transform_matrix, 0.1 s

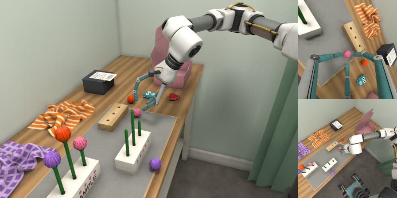R 579 -92 903, 52 10 -85, 58 -77 26, 44, tips 0 -28 199, 25 15 199, -24 14 199. Camera 205 542 1362, 41 -75 -51, -88 -48 -1
matrix: 0.629 0.581 0.516 0.579 0.631 -0.769 0.098 -0.092 0.454 0.264 -0.851 0.903; gripper: 0.044; thumb: 0.000 -0.028 0.199; index: 0.025 0.015 0.199; middle: -0.024 0.014 0.199

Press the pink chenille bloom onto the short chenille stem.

matrix: 0.630 0.581 0.516 0.582 0.631 -0.770 0.096 -0.094 0.453 0.265 -0.851 0.898
